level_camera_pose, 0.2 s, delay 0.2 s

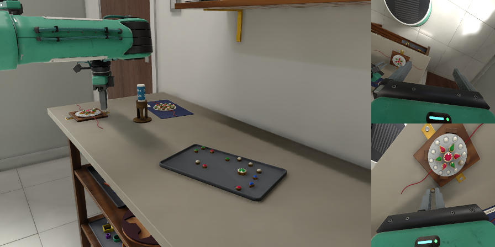R -313 321 1165, 0 100 -1, -7 1 100, 11. L -664 62 1260, 0 100 0, -74 0 67, 110. Base. Camera 1174, 0 32 95, 100 0 0
R422580541500600499493501600011 L334516565500600500426500567110 B500500500

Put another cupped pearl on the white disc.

R412582553500600500493500600009
